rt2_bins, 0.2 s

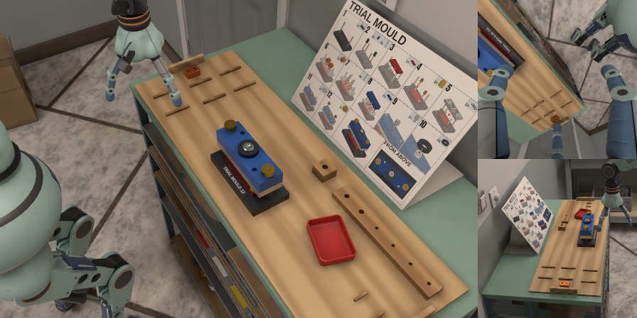R 261 -227 214, 0 0 -100, 0 100 0, 142, tips 0 -82 147, 71 41 147, -71 41 147. Base. Camera -213 -857 848, 51 42 -75, 62 -79 -2

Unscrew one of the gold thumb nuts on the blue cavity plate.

0 128 128 128 128 128 128 0 128 128 128 128 128 128 128 128 128 131 103 128
